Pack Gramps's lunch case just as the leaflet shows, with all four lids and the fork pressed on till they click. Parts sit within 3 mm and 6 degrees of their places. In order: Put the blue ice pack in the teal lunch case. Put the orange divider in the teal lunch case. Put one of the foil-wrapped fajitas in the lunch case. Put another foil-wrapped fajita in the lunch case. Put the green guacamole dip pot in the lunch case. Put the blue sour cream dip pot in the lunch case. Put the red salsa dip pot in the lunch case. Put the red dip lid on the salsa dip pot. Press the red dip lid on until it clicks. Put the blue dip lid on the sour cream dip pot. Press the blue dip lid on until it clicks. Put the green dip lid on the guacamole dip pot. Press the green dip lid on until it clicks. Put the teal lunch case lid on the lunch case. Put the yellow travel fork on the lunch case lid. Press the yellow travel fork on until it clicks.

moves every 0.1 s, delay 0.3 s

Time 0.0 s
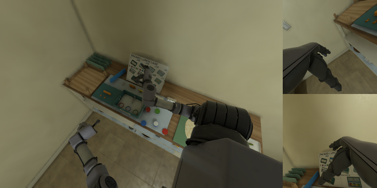C559 R496641380440551562556471577096t515488623i526605624m505606625r484606622l460602603e583644301 L400708295500600500589500454097t515512623i526395624m505394625r484394622l460398603e465631219

hold
L497502492500498501500
L492506480501496503500
L489510465501494505500
L487510454501493506500
L490507449501492507500
L493505445501492508500
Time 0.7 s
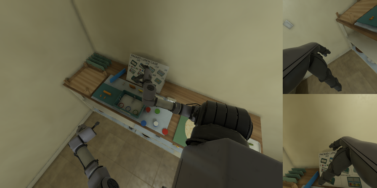C559 R496641380440551562556471577096t515488623i526605624m505606625r484606622l460602603e583644301 L398710290497600501591503458097t515512623i526395624m505394625r484394622l460398603e467634217

L497501444500493509500
L499497445499494509500
L503493446499495509500
L507489446498496509500
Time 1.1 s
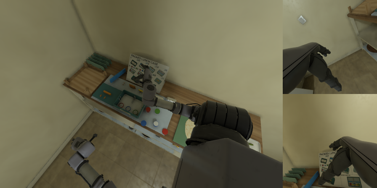C559 R496641380440551562556471577096t515488623i526605624m505606625r484606622l460602603e583644301 L394712268487599501594513468097t515512623i526395624m505394625r484394622l460398603e477646203

L511484448498497510500
L513480451498497510500
L517476454498498510500
L519472457498499510500
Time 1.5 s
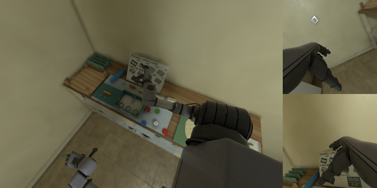C559 R496641380440551562556471578096t515488623i526605624m505606625r484606622l460602603e583644301 L395708245474596498593525474097t515512623i526395624m505394625r484394622l460398603e491654187

L522469461498500509500
L524466465498501509500
L526463469498501509500
L527461473498502509500
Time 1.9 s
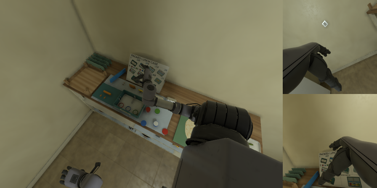C559 R496641380440551562556471577096t515488623i526605624m505606625r484606622l460602603e583644301 L402697226460591496589538475097t515512623i526395624m505394625r484394622l460398603e506656171

L529459476499503508500
L529459480499503508500
L525463485500503507500
L520471490500503505500
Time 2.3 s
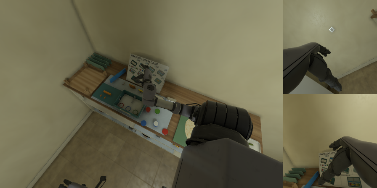C559 R496641380440551562556471577096t515488623i526605624m505606625r484606622l460602603e583644301 L413680213448585495583549472097t515512623i526395624m505394625r484394622l460398603e520653156

L513481494500502503500
L506492498
hold
hold
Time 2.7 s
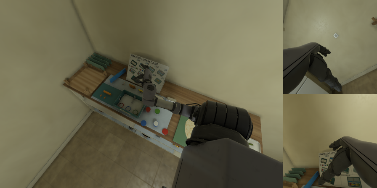C559 R496641380440551562556471577096t515488623i526605624m505606625r484606622l460602603e583644301 L423666207441580497577556468097t515512623i526395624m505394625r484394622l460398603e529647144

hold
B502500499
B509501498
B518503496
B528504495
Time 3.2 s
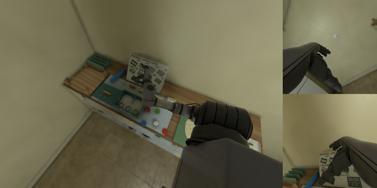C559 R496641380440551562556471577096t515488623i526605624m505606625r484606622l460602603e583644301 L423665207440580497576556468097t515512623i526395624m505394625r484394622l460398603e531646143

B537506492
B545507491
B552507489
B558508488
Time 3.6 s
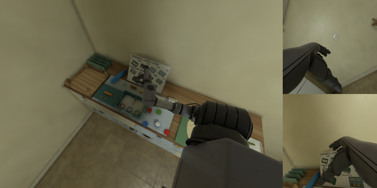C559 R497641383440551562556471578096t515488623i526605624m505606625r484606622l460602603e584644305 L425664210440580497577556468097t515512623i526395624m505394625r484394622l460398603e532646146

B563509486
B566509486
B569509486
B570510485
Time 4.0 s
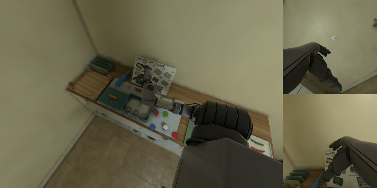C559 R493640383440551562556471578096t515488623i526605624m505606625r484606622l460602603e581643304 L421664209440580497577556468097t515512623i526395624m505394625r484394622l460398603e528645145

B570510485
B569510485
B568509485
B564509486
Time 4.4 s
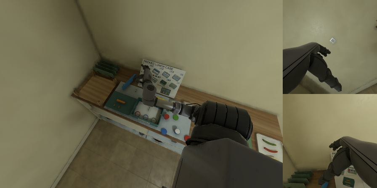C560 R494642378441550563557471577096t515488623i526605624m505606625r484606622l460602603e581645298 L421666205440580498576556468097t515512623i526395624m505394625r484394622l460398603e528647141

B558508488
B553507489
B547506490
B538506492
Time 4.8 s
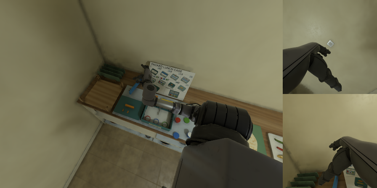C560 R494643378440550562557471577096t515488623i526605624m505606625r484606622l460602603e582646298 L421667204440580497576556468097t515512623i526395624m505394625r484394622l460398603e529648141

B530505494
B520503496
B511501497
hold
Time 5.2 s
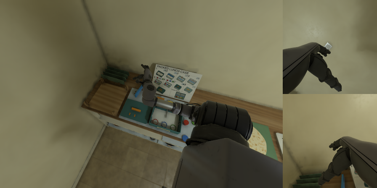C558 R492640384439551561554471579096t515488623i526605624m505606625r484606622l460602603e582643307 L424664208440580496577556470097t515512623i526395624m505394625r484394622l460398603e533645147

hold
hold
hold
hold
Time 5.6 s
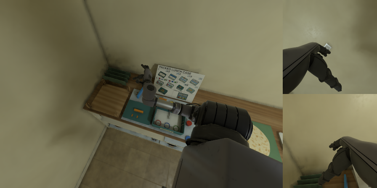C559 R491637379440551562557471577096t515488623i526605624m505606625r484606622l460602603e578640300 L418661206440580497576556468097t515512623i526395624m505394625r484394622l460398603e526642142

hold
Rr501494501l500499500
Rr503467498l504482506
Rr505439474l510452499
Rr504446453l512439473
Rr502471450l508458454
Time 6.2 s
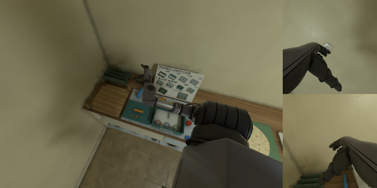C559 R491637379440551562556471577096t515488623i526605624m505606625r484605622l460602603e578640300 L418661206440580497576556468097t515512623i526395624m505394625r484394622l460398603e525642142

Rl502485460
Rr500499489
Rr500500496l500500494
R502504504t500503501i500497501m500497500
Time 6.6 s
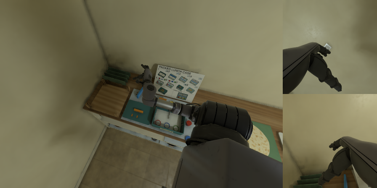C559 R491637379440551562556471577096t515488623i526605624m505606625r489541578l473538580e578640300 L418661206440580497576556468097t515512623i526395624m505394625r484394622l460398603e525642142

R506513514499499499500t500506501i499494501m500493500
R510522525498496497500t500509501i499491501m500491500
R515529534496492495500t500510501i499490500m500490500
R516531536493489493500t500510500i499490500m500489500
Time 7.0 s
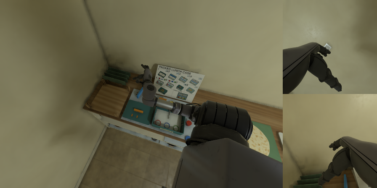C559 R491638380440551562557471577096t515488623i526605625m505606625r489540566l473537560e578639300 L418660206440580497576556468097t515512623i526395624m505394625r484394622l460398603e525642142

R514530533492487491500t500511500i499490500m500489500
R511529527493486489500t500511500i499490500m500489500
R508528518493486489500t500511500i499490500m500489500
R505528512493486489500t500511500i499490500m500489500
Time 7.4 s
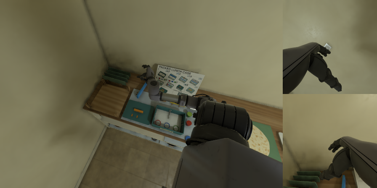C559 R496649392438558553546472584077t515500625i525592626m505593625r489540566l473537560e588628313 L418661206440580498577556468097t515512623i526395624m505394625r484394622l460398603e525642142

R502526507495486488500t500510500i500496500m500495500
R500525504496486488500t500502500i500495500m500495500
R499524502496486488500t500503500i500496500m500496500
R499522502496486488500t500502499i500497499m500498499
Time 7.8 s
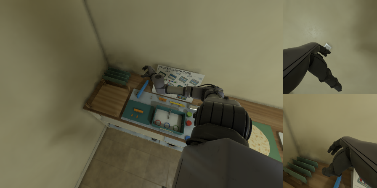C559 R500662400439572533524476594050t515514625i523579626m505579625r489540566l473537560e592618321 L418661206440580498577556468097t515512623i526395624m505394625r484394622l460398603e525642142

R499520501497486487500t501515497i499492498m500493498r500500498l500500498
R499519501499486487500t500501500i500499500m500499500r500499500l500501500
R499519501500486487500t500505500i500497500m500497500r500500499l500501499
R498519501500486487500t499494501i500503501m500503501r500500501l500500501
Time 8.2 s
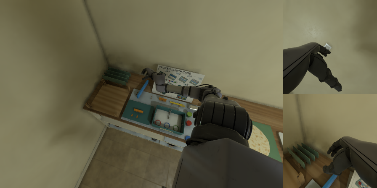C559 R500673401448583517499480598040t515519624i523574626m505574625r489540566l473537560e589620321 L418661206440580497576556468097t515512623i526395624m505394625r484394622l460398603e525642142

R498518501500486486500
R498517500501486487500
R499517500502486487500i500501500
R499517500503485487500
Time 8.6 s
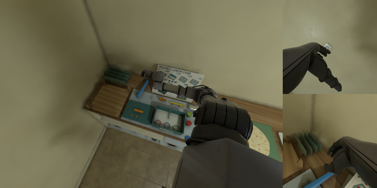C559 R500682401461592506476483596031t515525624i523571625m505571625r489540565l473538559e584624321 L418661206440580497576556468097t515512623i526395624m505394625r484394622l460398603e526642142

R498516500504485487500
R498515500505486488500
R498515500505486488500
R499515499506486488500
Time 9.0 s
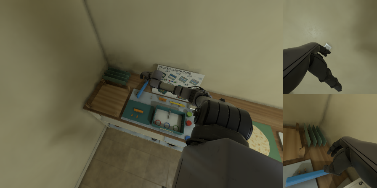C559 R500689401479598502454488588037t515521624i523573625m505573625r489540566l473537560e577627321 L418661206440580497576556468097t515512623i526395624m505394625r484394622l460398603e526642142

R499515499507486488500
R499515498507486489500
R499514499507486490500
R499514499508486490500
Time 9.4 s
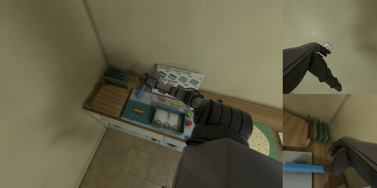C559 R499696401495600507435492575037t515521624i523573625m505573625r489540566l473537560e571631320 L418661206440580497576556468097t515512623i526395624m505394625r484394622l460398603e526642142

R499514499509486491500
R499513498508487492500
R500512498508488493500
R500513499507490494500
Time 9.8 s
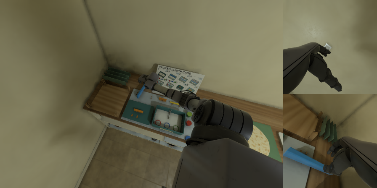C559 R500702401508598518420496559037t515521624i523573625m505573625r489540566l473537560e565634318 L418661206440580497576556468097t515512623i526395624m505394625r484394622l460398603e526642142

R499515499505493496500
R499513499503496498500
R500507500
hold
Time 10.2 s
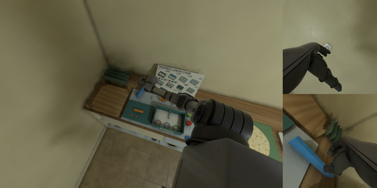C559 R500707401514594531410499544037t515521624i523573625m505573625r489540566l473537560e562636316 L418661206440580497577556468097t515512623i526395624m505394625r484394622l460398603e526642142

R500500500
hold
hold
R500506501501500500500
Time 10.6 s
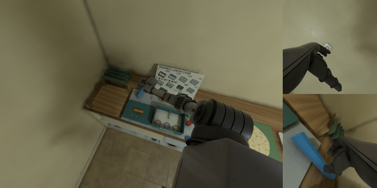C559 R499711401514593534409499541037t515521624i523573625m505573625r489540566l473537560e559637315 L418661206440580497576556468097t515512623i526395624m505394625r484394622l460398603e525642142

R500512502
R499518501
R500520501
R500518500
R500514499t500501500i500498500m500499500
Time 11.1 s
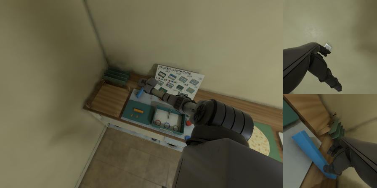C559 R499713401514593535409499541037t515521624i523573625m505573625r489540566l473537560e558638314 L418661206440580497576556468097t515512623i526395624m505394625r484394622l460398603e525642142

R500508500t500505500i500495500m500495500
hold
Rt500504500i500495500m500495500
Rt500503500i500495500m500495500
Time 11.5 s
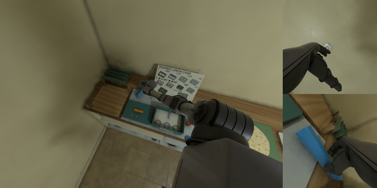C559 R499720401514593535409499541037t515521624i523573625m505573625r489540566l473537560e551639314 L418661206440580497576556468097t515512623i526395624m505394625r484394622l460398603e526642142

Rt500503500i500495500m500495500
Rt500503500i499495500m500495500
Rt500504500i499495500m500495500
Rt500504500i499494500m500495500
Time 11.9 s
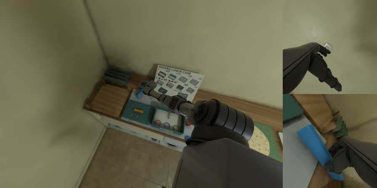C559 R499721401514593535409499541026t515526624i522566625m505567625r489540566l473537560e551639314 L418661206440580497577556468097t515512623i526395624m505394625r484394622l460398603e525642142

Rt500504500i499494500m500495500
Rt500499500i500500499m500498500
Rt501513496i499493497m500495497r500500499l500500499
Rt503526490i499487494m500490494r500500497l500500497
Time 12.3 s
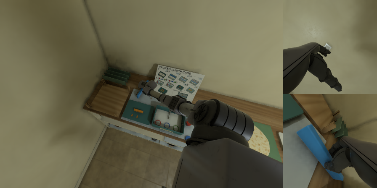C559 R499721401514593535409499541016t515530624i522561626m505561625r489540566l473537560e551639314 L418661206440580497576556468097t515512623i526395624m505394625r484394622l460398603e525642142

Rt504535485i499482493m500485492
Rr500500497l500500497
R500498501r500500497l500500498
R500489501l500500498
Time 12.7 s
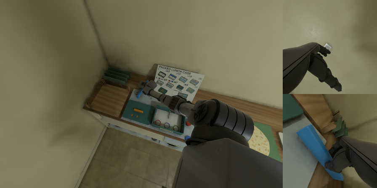C559 R499721401514593535409499541013t515531624i522559625m505559625r489540565l473537559e551639314 L418661206440580497576556468097t515512623i526395624m505394625r484394622l460398603e525642142

R500477501i499482492r500500497l500500498
R500466501500503500500
R499459500501507500500r500501497l500501498
R499452500501511500500
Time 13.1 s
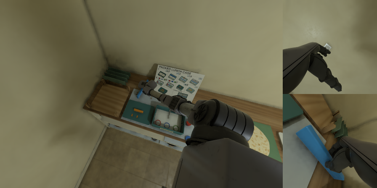C559 R499720401514593535409499541012t514532624i522559625m505559625r489540561l473537555e552639314 L418660206440580497576556468097t515512623i526395624m505394625r484394622l460398603e525642142

R499448500501513500500
R500446500501513499500t505532485i499482493r500501499l500501498
R502448497501513499500
R507449490501514500500
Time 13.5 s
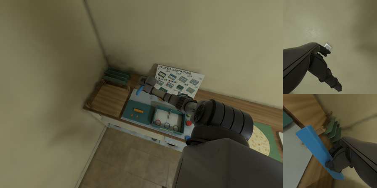C559 R499703401518592534413499549012t514532624i521559625m505559625r488541558l473538553e563637314 L418661206440580497577556468097t515512623i526395624m505394625r484394622l460398603e525642142

R512455481500514500500r500501499l500501499
R519468471500514499500
R524481463500514498500
R528493458500514498500
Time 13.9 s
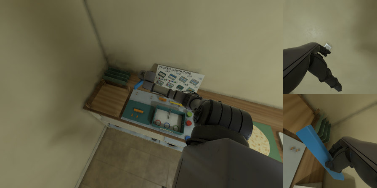C559 R501681399524592531424498565012t514532624i522559625m505559625r488542557l472539551e572632318 L418661206440580498576556468097t515512623i526395624m505394625r484394622l460398603e525642142

R529498457500514499500
R530501456500514499500
R529501457500514498500
R529501455500514498500
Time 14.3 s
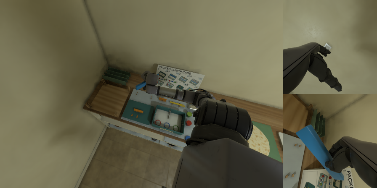C559 R510671384531591527439498579012t514533624i522559626m505559625r488543556l472540551e584627317 L418661206440580497577556468097t515512623i526395624m505394625r484394622l460398603e525642142

R530501455500514498500
R530501457500514498500
R530502456499515498500
R530502456499515498500
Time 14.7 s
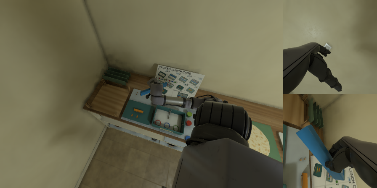C559 R523671365537591521456497590012t514533624i522559626m505559625r488543556l472540551e594628306 L418661206440580497577556468097t515512623i526395624m505394625r484394622l460398603e525642142

R530502456499514498500
R530501455500514498500
R529502456500514498500
R527509458499514498500
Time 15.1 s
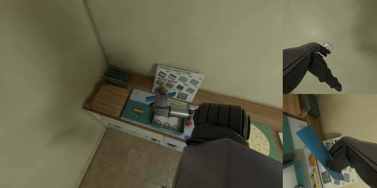C559 R535671347541590513476497597012t514533624i522559626m505559625r488543556l472540551e598632289 L418661206440580497577556468097t515512623i526395624m505394625r484394622l460398603e525642142

R526517462499514499500
R521531469500514499500
R515542478500514498500t506531486m500484492
R508549488499513498500
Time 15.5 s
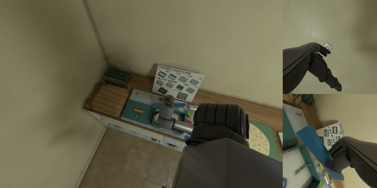C559 R548673328545589505496497600012t514533624i522559626m505559625r488543556l472540551e600634264 L418661206440580497577556468097t515512623i526395624m505394625r484394622l460398603e525642142

R503548496499512499500
R501541499500509500500
R500530500500506500500
R500514500
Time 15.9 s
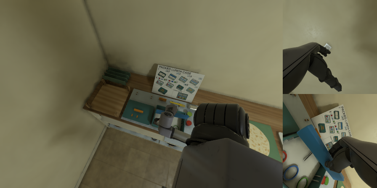C559 R554689318547588495516497599012t515532624i522560626m505559625r488543556l472540551e595635251 L418660206440580497576556468097t515512623i526395624m505394625r484394622l460398603e526642142

R500504501
hold
hold
hold
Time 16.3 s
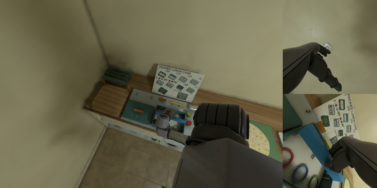C559 R555702317546588490525497597012t516532624i522560626m505558625r488543556l472540551e591638253 L418661206440580497576556468097t515512623i526395624m505394625r484394622l460398603e526642142

R500501500500499500500
R500504500500498501500
R501505499500497501500t503531486i498481492m500485492
R501505499500497501500
R501505500499498501500
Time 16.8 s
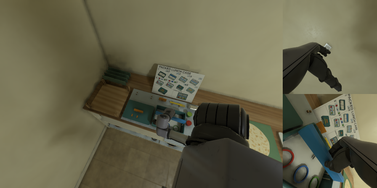C559 R555703317546588491524497597012t516532624i522560626m505558625r488543556l472540551e591638253 L418661206440580497576556468097t515512623i526395624m505394625r484394622l460398603e525642142

R500505500
R500504500500499501500
R500504500
R500505500
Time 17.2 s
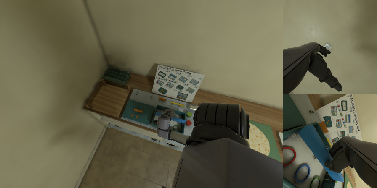C559 R555705317545589492521498598012t515532624i522560626m505559625r488543556l472540551e592638252 L418661206440580497576556468097t515512623i526395624m505394625r484394622l460398603e525642142

R500505501
R500505500
R500504500
R500505500
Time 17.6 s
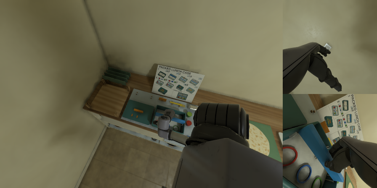C559 R555708317544589492520498598012t516532624i522560626m505558625r488543556l472540551e592638252 L418661206440580497576556468097t515512623i526395624m505394625r484394622l460398603e525642142

R500505500
R500505500
R499504500
R500504500
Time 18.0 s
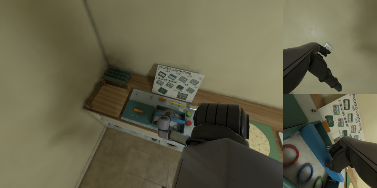C559 R555710317544589492520498598012t516532624i522560626m505558625r488543556l472540551e591638252 L418661206440580497576556468097t515512623i526395624m505394625r484394622l460398603e525642142

R500505500
R500505500
R499505500
R499505500
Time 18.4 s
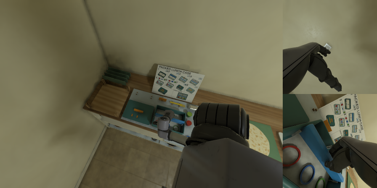C559 R555712317545589492520498598012t516532624i522560626m505558625r488543556l472540551e591639252 L418661206440580497576556468097t515512623i526395624m505394625r484394622l460398603e525642142

R500505500
R500504500
R500504500
R500505500
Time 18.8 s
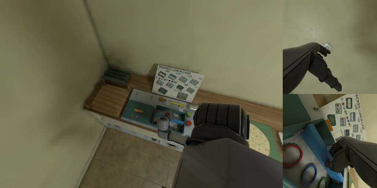C559 R555714317544589492520498598012t516532624i522560626m505558625r488543556l472540551e590639252 L418661206440580497576556468097t515512623i526395624m505394625r484394622l460398603e525642142

R500505500t502531486
R500505500
R500504500
R500502500
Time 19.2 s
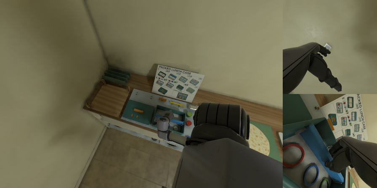C559 R555717317544589492520498598012t515532624i522560626m505558625r488543556l472540551e589640253 L418661206440580497576556468097t515512623i526395624m505394625r484394622l460398603e525642142

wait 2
Rt501516495i499490497m500492497
Rt500499500i500499500m500499500
Ri500501500m500501500
hold
Rt500500499i500501499m500501499
